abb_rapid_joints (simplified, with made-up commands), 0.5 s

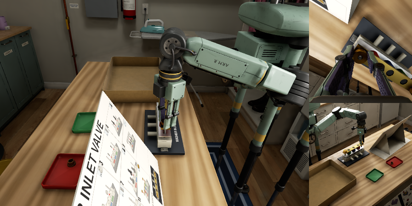R joints -95 106 71 99 70 105 136, 574 323 1004, 1 0 -100, 57 -82 0, 27. Torso joints 612. Base. Camera 638 844 1383, -4 -85 -52, -100 2 4
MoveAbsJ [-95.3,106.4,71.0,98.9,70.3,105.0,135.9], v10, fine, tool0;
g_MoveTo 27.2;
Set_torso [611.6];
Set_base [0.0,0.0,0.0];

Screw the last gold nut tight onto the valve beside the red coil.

MoveAbsJ [-95.2,106.4,70.9,98.6,70.2,105.4,164.5], v10, fine, tool0;
g_MoveTo 42.2;
Set_torso [610.3];
Set_base [0.0,0.1,0.0];
